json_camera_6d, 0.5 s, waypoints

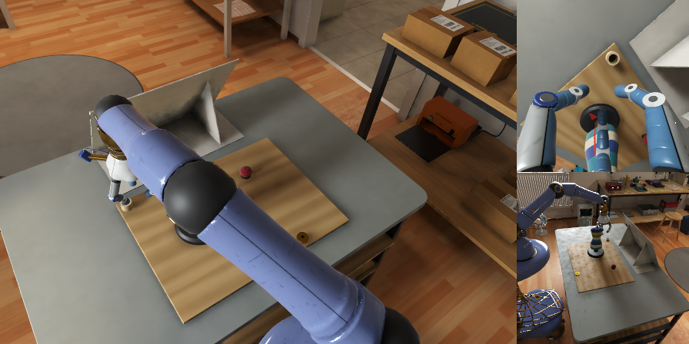R -293 45 929, -9 61 79, 56 -63 55, 43, tips 0 -31 147, 24 14 147, -25 14 147. Base. Camera 861, 6 -66 -74
{"arm": {"position": [-0.293, 0.045, 0.929], "rotation": [-0.825, -0.492, 0.279, 0.558, -0.625, 0.546], "gripper": 0.043, "thumb": [0.000, -0.031, 0.147], "index": [0.024, 0.014, 0.147], "middle": [-0.025, 0.014, 0.147]}, "base": [0.000, 0.000, 0.000]}

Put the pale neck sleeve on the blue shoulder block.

{"arm": {"position": [-0.326, 0.054, 0.972], "rotation": [-0.905, -0.400, 0.141, 0.404, -0.712, 0.573], "gripper": 0.040, "thumb": [0.000, -0.030, 0.146], "index": [0.022, 0.013, 0.146], "middle": [-0.022, 0.013, 0.146]}, "base": [0.000, 0.000, 0.000]}
